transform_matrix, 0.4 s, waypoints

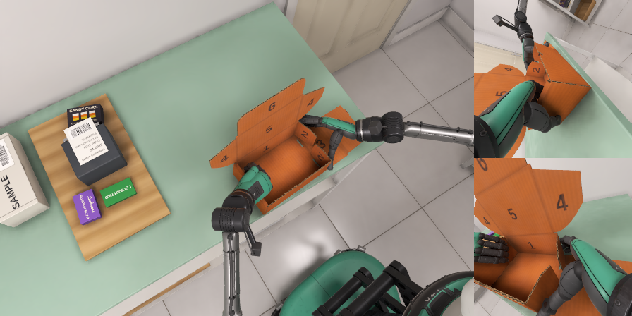R 552 -89 36, 3 82 -57, 100 -3 0, 96, tips 11 -33 109, 22 122 114, 4 119 116, -12 116 116, -28 113 96. L 572 106 39, 49 -8 -87, 11 99 -3, 19, tips 15 -29 125, 21 -67 125, 4 -59 126, -13 -57 122, -27 -59 109. Base. Camera 392 317 962, 26 -24 -94, -63 -78 2
right matrix: 0.017 0.999 0.031 0.552 0.571 -0.035 0.820 -0.089 0.821 0.004 -0.571 0.036; gripper: 0.096; thumb: 0.011 -0.033 0.109; index: 0.022 0.122 0.114; middle: 0.004 0.119 0.116; ring: -0.012 0.116 0.116; little: -0.028 0.113 0.096
left matrix: -0.866 0.112 0.487 0.572 0.081 0.993 -0.083 0.106 -0.493 -0.032 -0.869 0.039; gripper: 0.019; thumb: 0.015 -0.029 0.125; index: 0.021 -0.067 0.125; middle: 0.004 -0.059 0.126; ring: -0.013 -0.057 0.122; little: -0.027 -0.059 0.109
base: 0.000 0.000 0.000

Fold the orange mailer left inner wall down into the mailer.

right matrix: 0.022 0.999 0.034 0.552 0.572 -0.040 0.819 -0.088 0.820 0.001 -0.573 0.035; thumb: 0.013 -0.029 0.111; index: 0.022 0.119 0.116
left matrix: -0.847 0.066 0.528 0.573 0.039 0.997 -0.062 0.107 -0.530 -0.032 -0.847 0.033; gripper: 0.000; thumb: 0.017 -0.047 0.120; index: 0.021 -0.060 0.123; middle: 0.004 -0.057 0.124; ring: -0.012 -0.056 0.121; little: -0.027 -0.061 0.109
